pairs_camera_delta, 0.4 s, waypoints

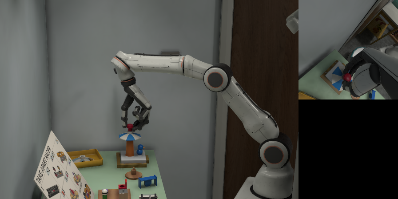R -86 114 2032, -34 92 16, 90 28 34, 20, tips 21 46 176, 34 87 177, 9 88 178, -15 60 80, -31 59 73. Camera 1581, 1 -96 -26

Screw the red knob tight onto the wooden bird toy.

position x=-1 y=+1 z=-3 rotation rx=-1.4 ry=+46.2 rz=+12.2 grip=-15 thumb thumb_x=+1 thumb_y=+16 thumb_z=-5 index index_x=-2 index_y=-8 index_z=-3 middle middle_x=-1 middle_y=-11 middle_z=-5 ring ring_x=+0 ring_y=+1 ring_z=+0 little little_x=+1 little_y=+0 little_z=+0
